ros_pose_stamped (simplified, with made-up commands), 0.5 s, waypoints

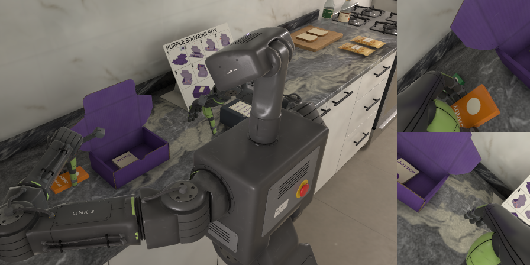R 410 -217 1045, 0 0 -100, 100 -3 0, 96, tips 15 -12 123, 21 106 124, 4 106 125, -12 107 122, -28 104 102. L 543 234 1009, 0 0 -100, -100 7 0, 50, tips 14 -11 124, 21 -76 125, 4 -76 125, -12 -76 122, -28 -72 109. Base. Camera -331 567 1759, 57 -59 -57, -72 -70 0
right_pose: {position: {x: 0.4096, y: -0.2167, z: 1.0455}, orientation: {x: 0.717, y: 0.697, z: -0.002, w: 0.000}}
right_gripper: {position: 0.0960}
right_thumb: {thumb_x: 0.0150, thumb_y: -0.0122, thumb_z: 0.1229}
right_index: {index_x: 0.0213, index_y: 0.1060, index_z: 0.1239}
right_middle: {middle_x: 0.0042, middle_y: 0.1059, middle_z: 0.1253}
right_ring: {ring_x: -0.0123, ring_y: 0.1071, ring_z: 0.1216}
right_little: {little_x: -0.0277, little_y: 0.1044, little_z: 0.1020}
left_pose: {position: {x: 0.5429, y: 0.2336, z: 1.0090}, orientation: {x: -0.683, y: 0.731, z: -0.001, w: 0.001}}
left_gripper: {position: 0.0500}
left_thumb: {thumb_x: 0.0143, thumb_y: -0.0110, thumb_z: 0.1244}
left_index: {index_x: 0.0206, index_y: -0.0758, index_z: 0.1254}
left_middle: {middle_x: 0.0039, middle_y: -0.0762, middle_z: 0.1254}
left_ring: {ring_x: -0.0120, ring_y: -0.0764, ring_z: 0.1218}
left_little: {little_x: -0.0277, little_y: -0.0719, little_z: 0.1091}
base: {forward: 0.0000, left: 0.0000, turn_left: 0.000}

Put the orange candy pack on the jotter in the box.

right_pose: {position: {x: 0.4100, y: -0.2186, z: 1.0449}, orientation: {x: 0.717, y: 0.697, z: -0.002, w: 0.000}}
right_index: {index_x: 0.0213, index_y: 0.1062, index_z: 0.1238}
right_middle: {middle_x: 0.0042, middle_y: 0.1061, middle_z: 0.1252}
right_ring: {ring_x: -0.0124, ring_y: 0.1067, ring_z: 0.1217}
right_little: {little_x: -0.0282, little_y: 0.1047, little_z: 0.1023}
left_pose: {position: {x: 0.5575, y: 0.0349, z: 1.0153}, orientation: {x: -0.680, y: 0.733, z: 0.006, w: -0.007}}
left_gripper: {position: 0.0350}
left_thumb: {thumb_x: 0.0152, thumb_y: -0.0299, thumb_z: 0.1217}
left_index: {index_x: 0.0203, index_y: -0.0652, index_z: 0.1236}
left_middle: {middle_x: 0.0041, middle_y: -0.0706, middle_z: 0.1243}
left_ring: {ring_x: -0.0125, ring_y: -0.0738, ring_z: 0.1218}
left_little: {little_x: -0.0277, little_y: -0.0718, little_z: 0.1090}
base: {forward: 0.0001, left: -0.0001, turn_left: 0.000}
